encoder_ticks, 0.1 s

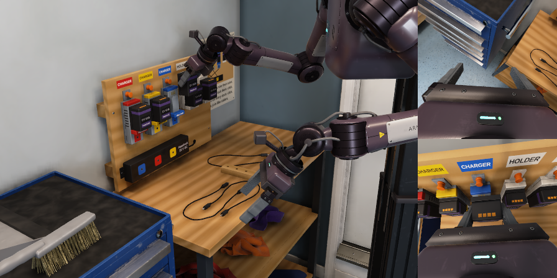R joints 11 30 -19 114 26 -86 28, 582 -297 358, 57 -35 -74, -51 -86 1, 56. L joints -46 1 20 133 -28 -43 19, 368 307 224, 65 -1 -76, 1 -100 1, 110. Torso joints 944. Base. Camera 363 1141 719, 10 -92 -37, -100 -9 -3
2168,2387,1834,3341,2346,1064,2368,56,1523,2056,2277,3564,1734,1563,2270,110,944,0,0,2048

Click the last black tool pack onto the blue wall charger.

2200,2367,1830,3314,2335,1067,2369,46,1521,2055,2278,3566,1734,1564,2270,110,944,0,0,2048
